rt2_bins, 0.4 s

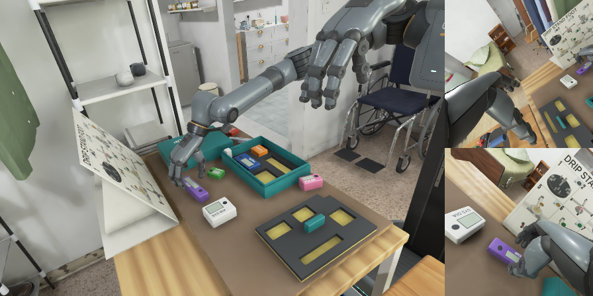R 767 -352 881, 0 1 -100, 100 9 0, 45, tips 17 15 124, 26 77 125, 6 78 125, -13 40 67. L 607 -9 1187, 0 0 -100, -100 0 0, 96, tips 17 13 122, 29 -106 123, 6 -107 125, -18 -107 121. Camera 953 249 1330, -39 -77 -50, -85 51 -13

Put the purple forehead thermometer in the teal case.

0 128 129 111 126 129 128 168 128 131 128 128 123 128 128 123 128 128 128 128 128 128 128 128 128 128 0 128 128 128 128 128 128 128 128 128 128 128 128
